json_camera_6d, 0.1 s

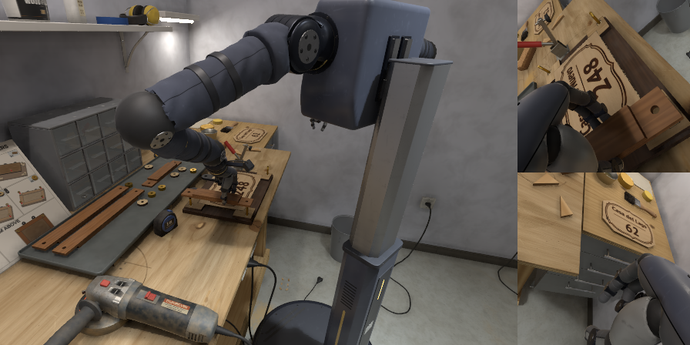R 293 -222 1420, -4 89 45, -79 -30 53, 18, tips 15 24 125, 15 69 126, 6 44 74, -9 40 66, -21 39 60. L -102 79 952, -9 89 45, -27 42 -87, 38, tips 14 -20 124, 23 -74 125, 6 -73 125, -10 -43 56, -22 -42 51. Base. Camera 586, 4 -89 -45
{"right": {"position": [0.293, -0.222, 1.420], "rotation": [-0.607, 0.336, -0.720, -0.794, -0.298, 0.530], "gripper": 0.018, "thumb": [0.015, 0.024, 0.125], "index": [0.015, 0.069, 0.126], "middle": [0.006, 0.044, 0.074], "ring": [-0.009, 0.040, 0.066], "little": [-0.021, 0.039, 0.060]}, "left": {"position": [-0.102, 0.079, 0.952], "rotation": [0.960, 0.200, -0.197, -0.265, 0.416, -0.870], "gripper": 0.038, "thumb": [0.014, -0.020, 0.124], "index": [0.023, -0.074, 0.125], "middle": [0.006, -0.073, 0.125], "ring": [-0.010, -0.043, 0.056], "little": [-0.022, -0.042, 0.051]}, "base": [0.000, 0.000, 0.000]}

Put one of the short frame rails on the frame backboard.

{"right": {"position": [0.293, -0.222, 1.420], "rotation": [-0.607, 0.337, -0.720, -0.794, -0.298, 0.530], "gripper": 0.018, "thumb": [0.015, 0.025, 0.125], "index": [0.015, 0.069, 0.126], "middle": [0.006, 0.044, 0.075], "ring": [-0.010, 0.040, 0.066], "little": [-0.021, 0.039, 0.059]}, "left": {"position": [-0.100, 0.080, 0.952], "rotation": [0.960, 0.203, -0.195, -0.265, 0.416, -0.870], "gripper": 0.023, "thumb": [0.017, -0.047, 0.117], "index": [0.022, -0.058, 0.122], "middle": [0.006, -0.059, 0.121], "ring": [-0.010, -0.043, 0.056], "little": [-0.022, -0.042, 0.051]}, "base": [0.000, 0.000, 0.000]}
